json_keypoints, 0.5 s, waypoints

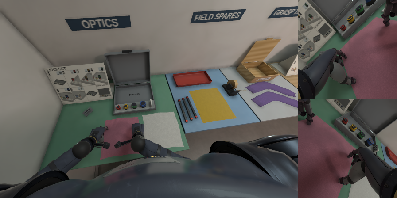R 307 45 814, 0 0 -100, 100 4 0, 54, tips 15 -2 124, 15 90 126, 6 44 74, -10 40 66, -22 39 60. L 318 251 814, 0 0 -100, -99 13 0, 52, tips 15 -1 125, 15 -93 125, 6 -44 74, -10 -40 66, -21 -39 60. Base. Head -9 57. Camera 117 -11 1509, 54 -8 -84, -16 -99 0
{"right": {"points": [306.2, 44.3, 934.1, 269.8, 43.2, 813.9, 343.6, 46.4, 814.2], "thumb": [14.9, -1.7, 123.9], "index": [14.7, 90.4, 125.6], "middle": [6.1, 43.9, 74.2], "ring": [-10.2, 40.3, 66.3], "little": [-21.7, 39.1, 60.0]}, "left": {"points": [318.1, 251.2, 934.0, 281.7, 255.9, 814.1, 353.4, 246.2, 813.9], "thumb": [14.7, -0.7, 124.6], "index": [14.5, -92.7, 125.0], "middle": [6.2, -43.5, 74.3], "ring": [-9.6, -40.4, 66.2], "little": [-21.4, -39.2, 59.9]}, "base": [0.0, 0.0, 0.000], "head": [-0.157, 0.993]}

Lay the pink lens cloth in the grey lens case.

{"right": {"points": [308.3, 44.4, 931.9, 277.2, 43.2, 812.0, 338.9, 45.9, 811.8], "thumb": [14.8, 1.3, 123.9], "index": [14.4, 71.9, 125.3], "middle": [6.1, 43.9, 74.3], "ring": [-10.2, 40.4, 66.3], "little": [-21.4, 39.1, 60.1]}, "left": {"points": [318.2, 252.3, 931.0, 304.2, 253.8, 811.0, 330.8, 250.2, 810.9], "thumb": [16.7, -35.7, 121.4], "index": [17.3, -57.5, 121.5], "middle": [6.2, -43.5, 71.3], "ring": [-9.6, -40.4, 63.2], "little": [-21.4, -39.2, 57.9]}, "base": [0.1, 0.0, 0.000]}
